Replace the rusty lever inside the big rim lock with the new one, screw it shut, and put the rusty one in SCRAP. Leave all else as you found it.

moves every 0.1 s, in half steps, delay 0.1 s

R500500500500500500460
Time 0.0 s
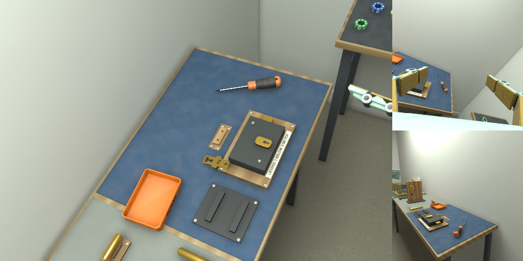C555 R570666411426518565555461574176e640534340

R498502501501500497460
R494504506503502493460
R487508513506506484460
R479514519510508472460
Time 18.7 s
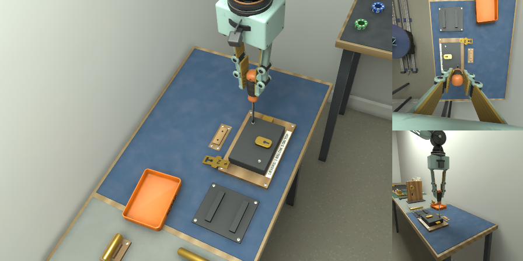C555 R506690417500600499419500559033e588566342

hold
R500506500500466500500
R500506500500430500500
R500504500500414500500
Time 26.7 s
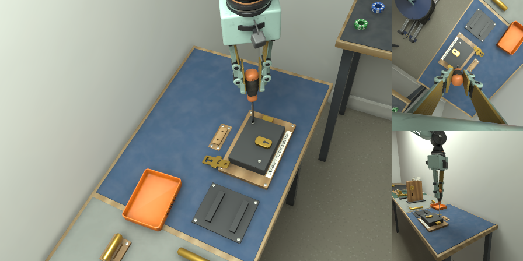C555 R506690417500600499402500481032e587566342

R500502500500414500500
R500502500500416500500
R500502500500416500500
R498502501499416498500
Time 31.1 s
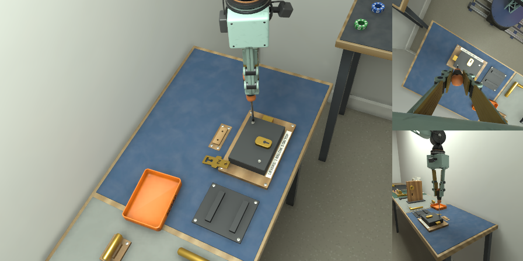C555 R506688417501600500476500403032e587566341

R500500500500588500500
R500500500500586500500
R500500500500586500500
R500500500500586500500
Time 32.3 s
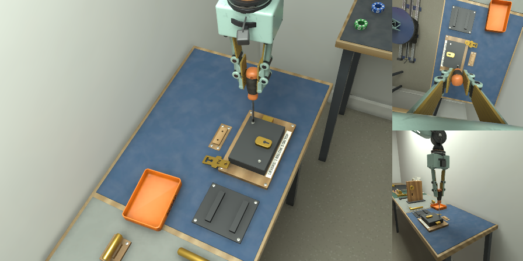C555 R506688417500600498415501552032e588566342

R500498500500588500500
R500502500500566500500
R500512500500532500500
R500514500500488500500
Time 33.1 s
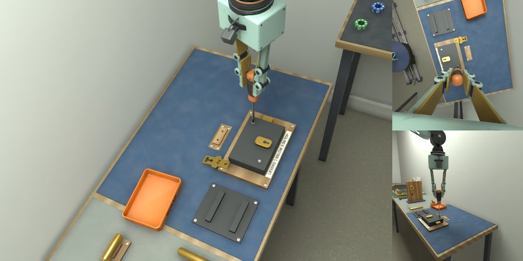C555 R506690417499600499424500565032e588566342

R500502500500414500500
R500502500500414500500
R500502500500414500500
R500502500500414500500
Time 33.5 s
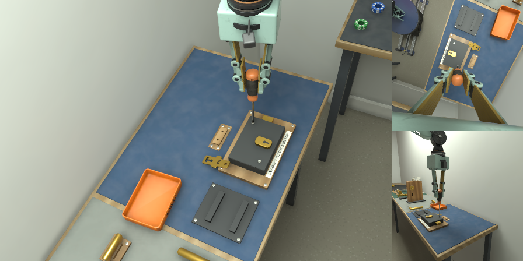C555 R506690417500600499400500508032e587567342

R500502500500416500500
R500502500500416500500
R500502500500416500500
R500502500500414500500
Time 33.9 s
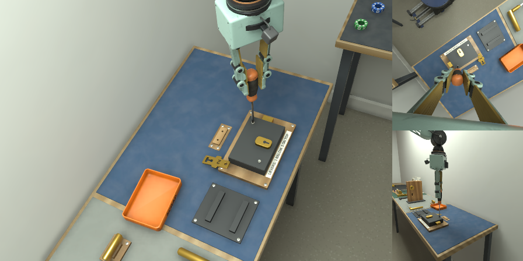C555 R506690417501600499414500449032e587567342

R500502500500414500500
R502502499500416500500
R499502498500416500500
R497502499499414498500
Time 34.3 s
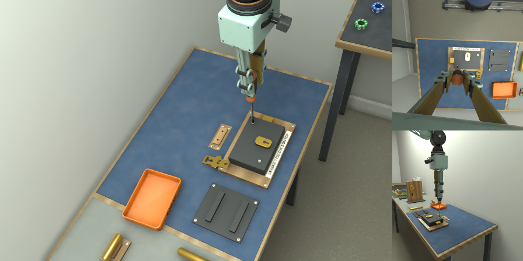C555 R506690417501600500458500409032e587566341

R500502500500414500500
R500502500500416500500
R501502502500416500500
R499502503499416498500
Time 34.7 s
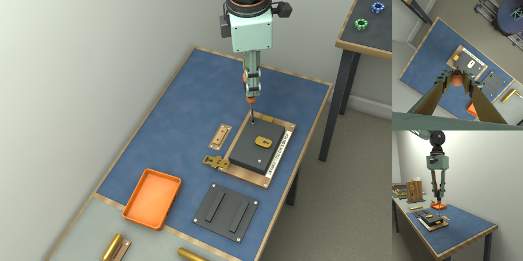C555 R506690417501600501519501402032e587566340

R501502502500414500500
R502502499500416500500
R500502500500416500500
R498502501499416498500
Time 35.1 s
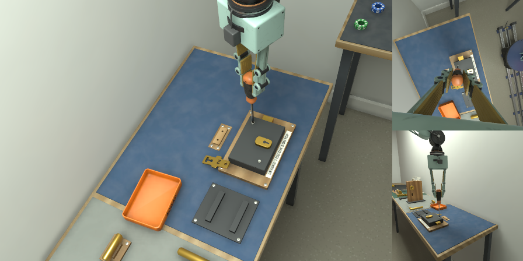C555 R506690417500600501572501430032e588565340

R500502500499416498500
R500502500500414500500
R502502499500414500500
R500502500500416500500
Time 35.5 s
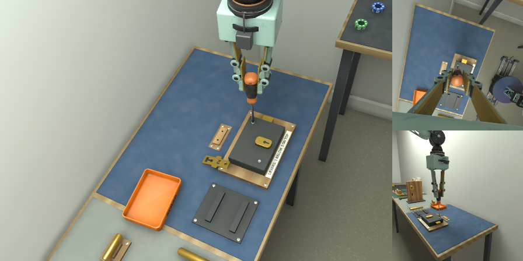C555 R506690417499600501599501485032e588564340

R498502501501416497500
R500502500502416499500
R500502500500420500500
R500502500500448500500
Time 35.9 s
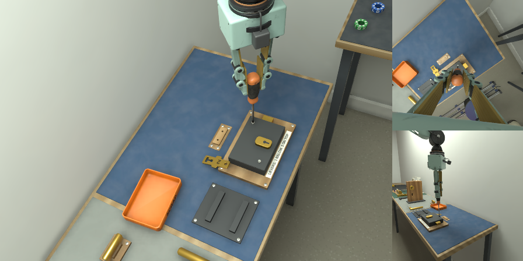C555 R506690417499600501590501544032e589564341

hold
hold
hold
R500494500500516500500
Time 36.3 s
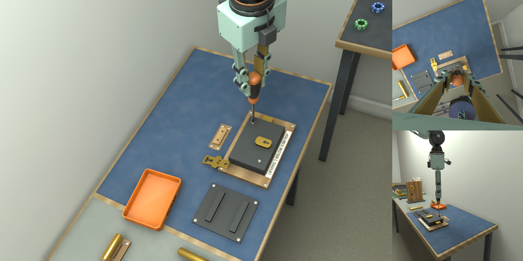C555 R506690417499600501582501557032e588565340

R500488500500534500500
R500486500500556500500
R498494501500574500500
R498500501500582500500
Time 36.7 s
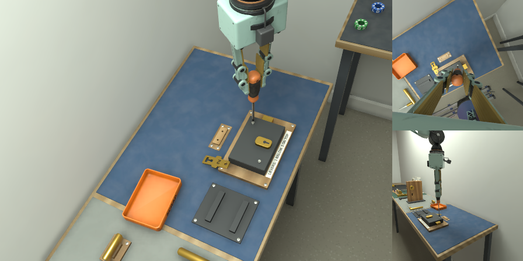C555 R506688417499600501595501531032e589564340

R500500500500582500500
R502498499500582500500
R500500500500582500500
R500500500499582498500
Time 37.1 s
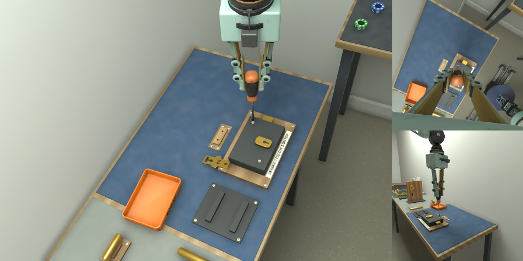C555 R506688417499600502596501472032e588564340

R500500500499582498500
R500500500500582500500
R501500502500582500500
R501498502500584500500
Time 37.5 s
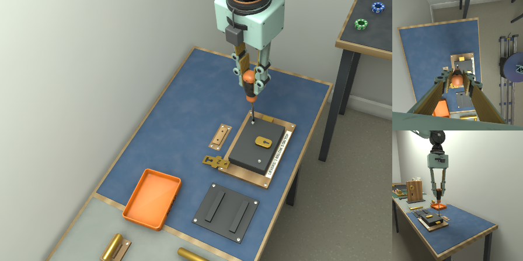C555 R506688417501600501564500423032e587565340

R500500500500586500500
R500500500500586500500
R500500500500586500500
R500498500500586500500
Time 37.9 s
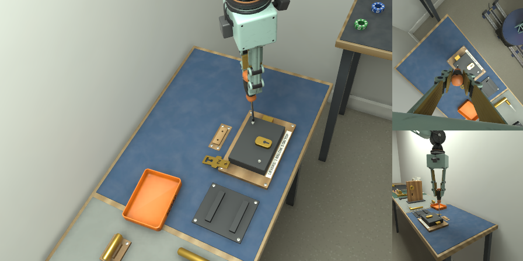C555 R506688417501600501508501400032e587566341

R500498500500588500500
R500500500500586500500
R500502500500588500500
R500500500500588500500
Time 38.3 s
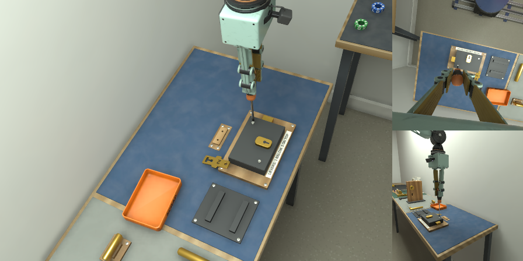C555 R506688417502600500448501415032e587566341

R500498500500588500500
R500500500500586500500
R500500500500586500500
R499500498500586500500
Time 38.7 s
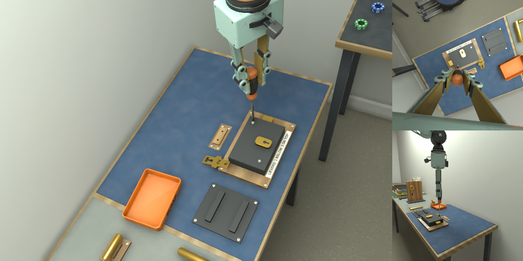C555 R506688417501600499407501462032e587567342

R499500498500586500500
R500500500500586500500
R500500500500586500500
R500498500501588502500
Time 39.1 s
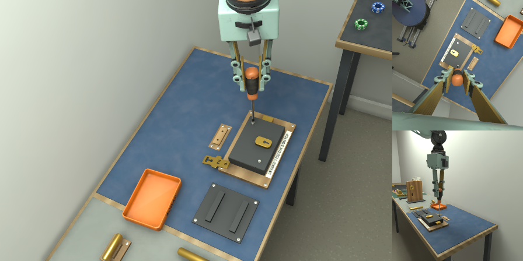C555 R506688417501600499403501523032e587566342

R500498500501586502500
R500498500500586500500
R500500500498586501500
R500504500500568500500
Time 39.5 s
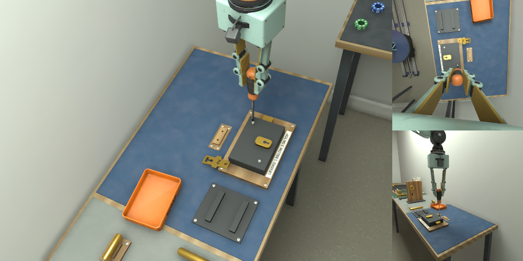C555 R506688417499600499435501576032e588566342

R502510499
R500512500500488500500
R500508500500448500500
R500502500500424500500
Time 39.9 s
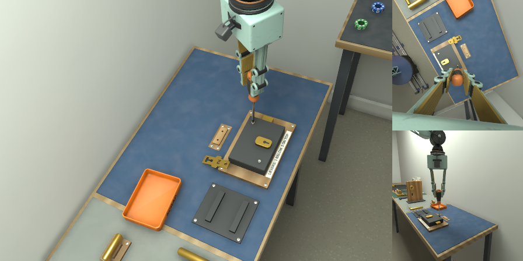C555 R506690417499600499446500584033e588566342

R500502500500414500500
R500502500500414500500
R500502500500414500500
R500502500500416500500
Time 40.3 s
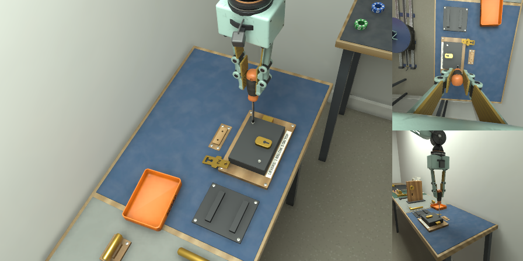C555 R506690417500600499408500538032e588566342

R498502501500416500500
R500502500500416500500
R500502500500414500500
R499502498500414500500
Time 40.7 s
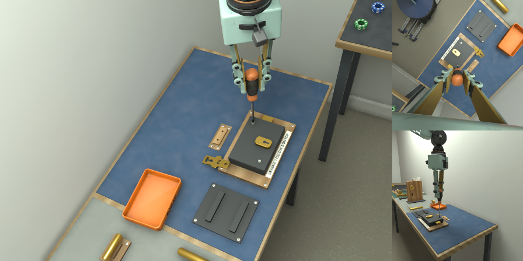C555 R506690417501600499402500478032e587567342

R500502500500416500500
R500502500500416500500
R502502499500414500500
R500502500500414500500
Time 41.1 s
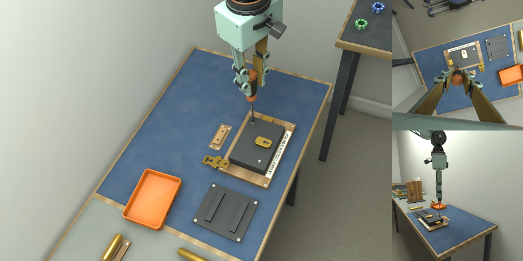C555 R506689417501600500433500426032e587567341

R500502500500416500500
R500502500500416500500
R500502500499416498500
R500502500500416500500
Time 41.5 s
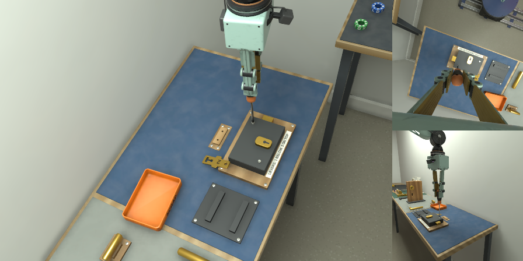C555 R506689417501600501488501401032e587566341

R500502500500414500500
R500502500500414500500
R500502500499416498500
R500502500500416500500
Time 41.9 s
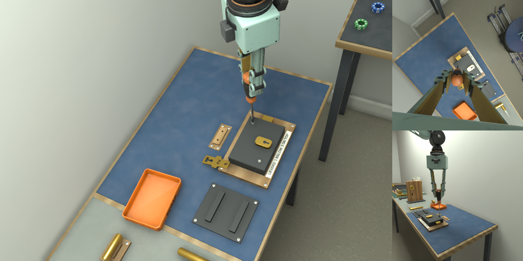C555 R506689417501600501548501412032e587565340

R500502500500416500500
R500502500500414500500
R500502500500416500500
R500502500500416500500
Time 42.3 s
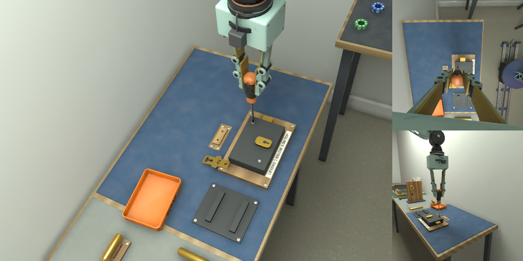C555 R506689417500600502590501456032e588565340

R501502502500416500500
R498502501499414498500
R498502501500414500500
R500502500502416499500
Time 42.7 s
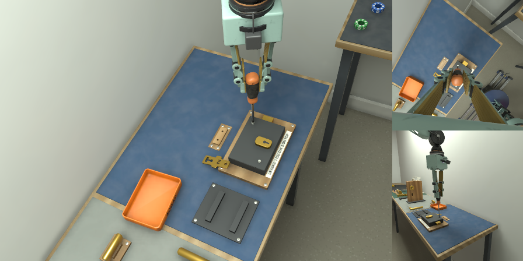C555 R506689417499600501599501515032e588565341

R500502500500422500500
R500502500500450500500
R500502500500480500500
hold
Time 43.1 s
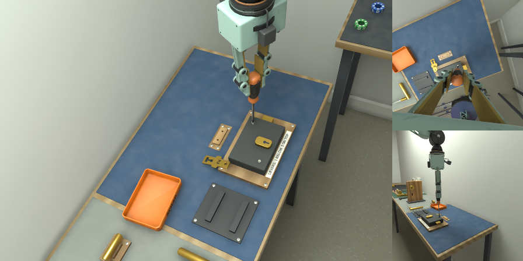C555 R506689417498600500582501557032e589564341

hold
R498494501499516498500
R500488500500534500500
R500486500500556500500
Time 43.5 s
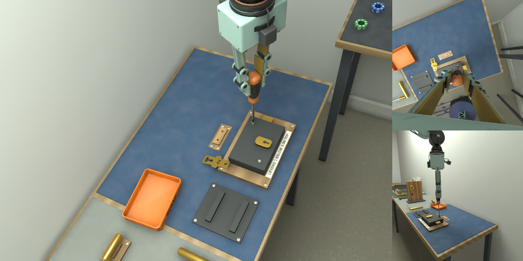C555 R506689417499600501586501551032e589564340

R500494500500572500500
R498500501500582500500
R500500500500584500500
R500498500500582500500
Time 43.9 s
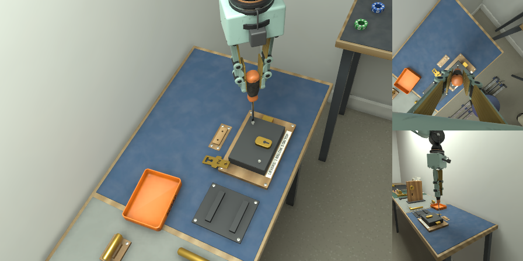C555 R506688417499600501600501501032e588564340

R500500500500582500500
R500502500499582498500
R502500499499582498500
R500498500500582500500
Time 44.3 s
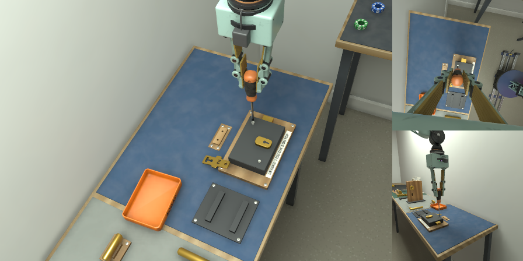C555 R506688417500600501584500445032e588565340

R500498500500582500500
R500500500500584500500
R500500500500586500500
R500500500500586500500
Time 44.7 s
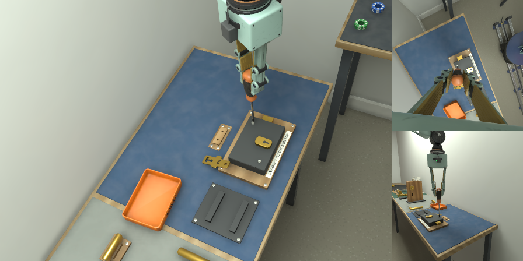C555 R506688417501600501538500407032e587565340

R500498500500586500500
R500500500500586500500
R500500500500586500500
R500500500500588500500
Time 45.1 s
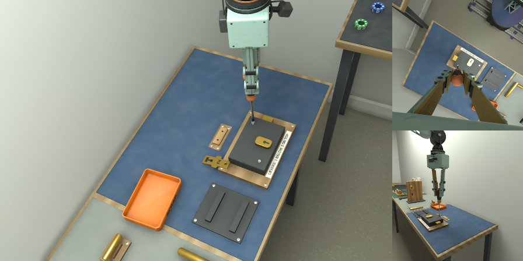C555 R506688417501600500477501403032e587566341

R500500500500588500500
R500498500500588500500
R500500500500586500500
R500500500500586500500
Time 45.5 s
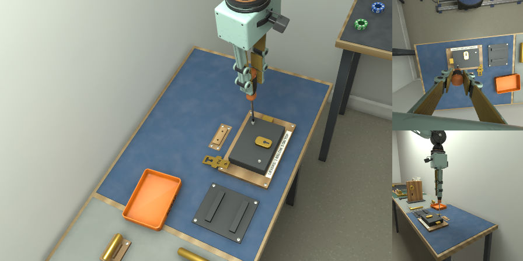C555 R506688417501600500423501436032e587566341

R500500500500586500500
R500498500500586500500
R500500500498586501500
R500500500498588501500
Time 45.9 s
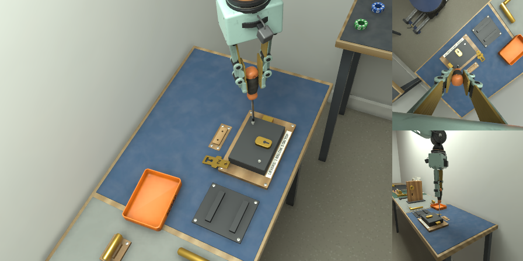C555 R506688417501600499400501492032e587566342

R500500500500588500500
R500500500500586500500
R500500500500586500500
R500498500500586500500
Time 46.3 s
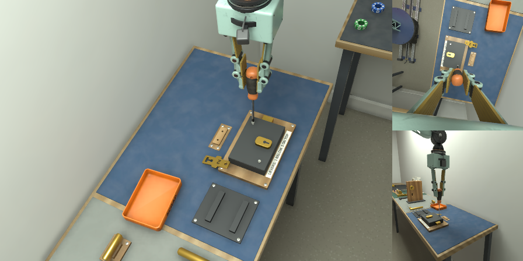C555 R506688417500600498415501553032e588566342

R500498500500586500500
R500504500500566500500
R500512500500532500500
R500512500500488500500
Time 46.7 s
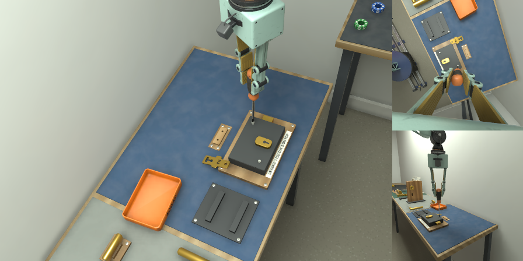C555 R506688417499600498453501588032e588566342

R500506500502448499500
R500502500500424500500
R500502500500416500500
R500502500500416500500
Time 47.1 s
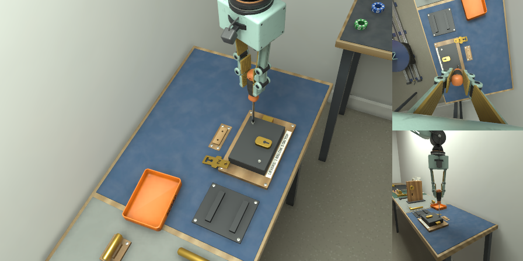C555 R506689417500600498423501564032e588566342

R500502500500414500500
R500502500500414500500
R500502500500416500500
R501502497500416500500
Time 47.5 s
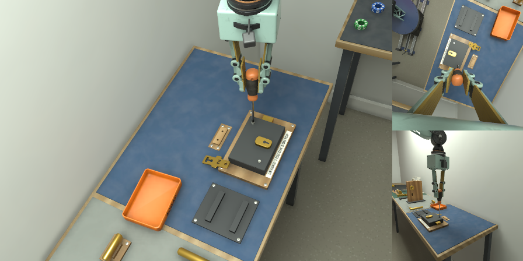C555 R506689417500600498400501508032e587567342

R499502498500414500500
R500502500500414500500
R500502500500416500500
R500502500500416500500
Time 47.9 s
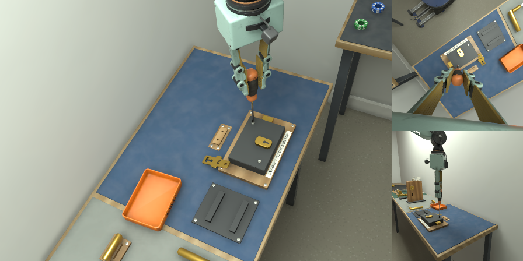C555 R506689417501600499414501449032e587567341

R500502500500416500500
R500502500500416500500
R500502500500416500500
R498502501499414498500
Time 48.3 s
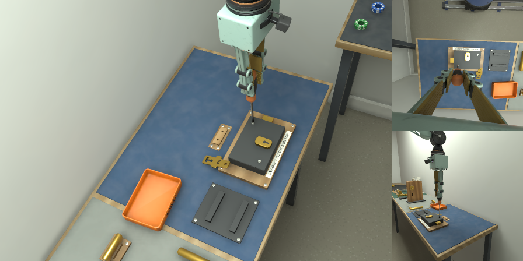C555 R506689417501600500459501409032e587566341

R498502501499414498500
R500502500500416500500
R502502499500416500500
R501502502500416500500
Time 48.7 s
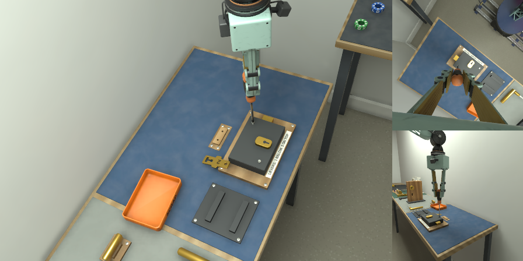C555 R506689417501600501519501402032e587565340

R501502502499414498500
R501502502500414500500
R500502500500416500500
R500502500500416500500
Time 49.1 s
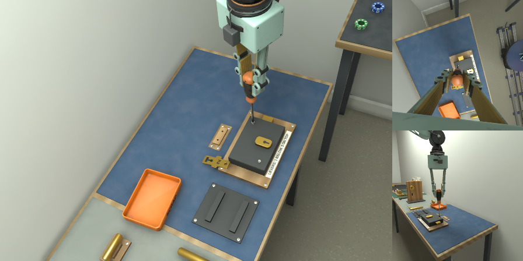C555 R506689417500600502572501431032e588565340

R500502500500416500500
R500502500500416500500
R500502500500416500500
R498502501501414497500
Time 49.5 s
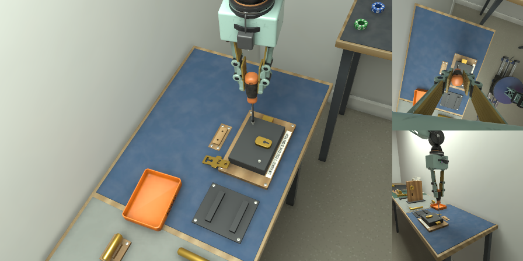C555 R506689417499600501599501484032e588565340

R500502500502414499500
R500502500500416500500
R500502500500420500500
R500502500500448500500
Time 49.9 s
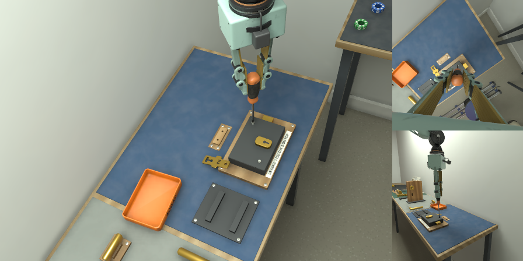C555 R506689417498600501590501544032e589564341

hold
hold
hold
R498494501500516500500
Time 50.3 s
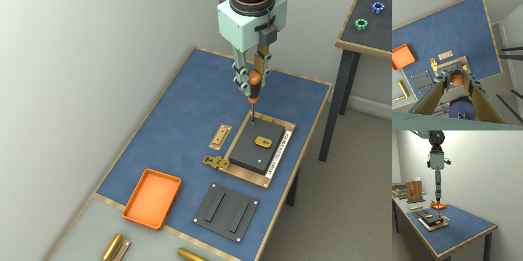C555 R506689417498600501582501558032e589564341

R500488500500534500500
R500486500500556500500
R500492500500574500500
R498500501500582500500
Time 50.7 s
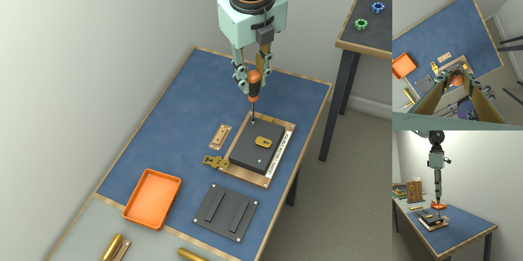C555 R506687417498600501595501531032e589564340

R500502500499582498500
R500500500499582498500
R500500500500582500500
R500500500500582500500
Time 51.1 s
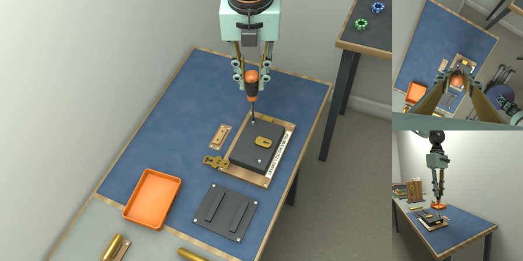C555 R506688417500600501596500472032e588565340

R502500499500582500500
R500500500500582500500
R500500500500584500500
R500498500500584500500
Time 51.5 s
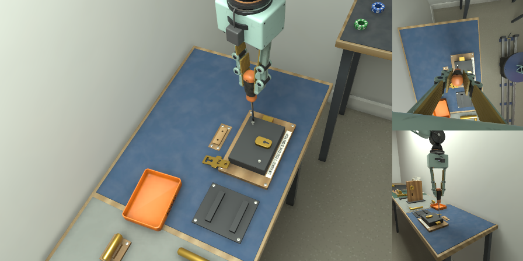C555 R506688417500600501564501423032e588565340

R500500500500584500500
R500498500500586500500
R500500500500588500500
R500500500499586498500
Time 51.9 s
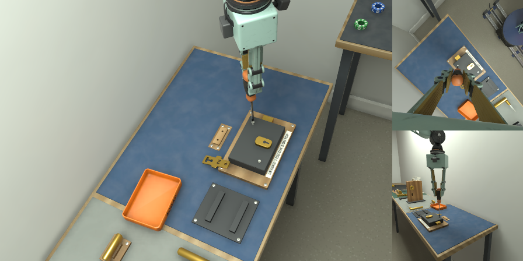C555 R506688417501600501507501400032e587565340

R500500500500586500500
R500500500500588500500
R502498499500588500500
R500500500500586500500
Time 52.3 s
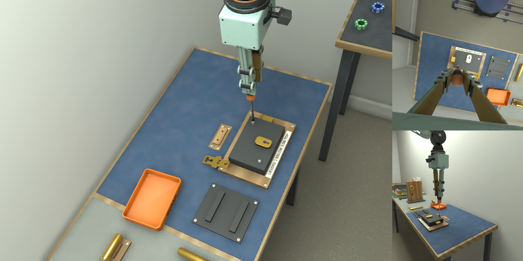C555 R506688417502600500447501415032e587566341

R500500500500586500500
R500504500500566500500
R500510500498532501500
R500514500498488501500
